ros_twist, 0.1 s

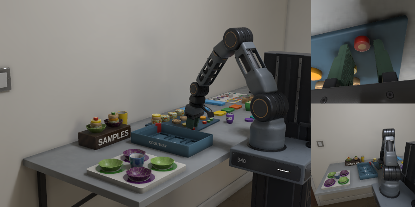R -48 -432 36, 0 -19 -98, 100 0 0, 31. Base. Camera 1623 631 609, -77 -59 -23, -61 79 1

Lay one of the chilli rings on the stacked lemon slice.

twist: {linear: {x: 0.003, y: 0.003, z: -0.015}, angular: {x: 0.00, y: 0.00, z: 0.00}}
gripper: {position: 0.027}
cmd_vel: {linear: {x: 0.000, y: 0.000}, angular: {z: 0.00}}
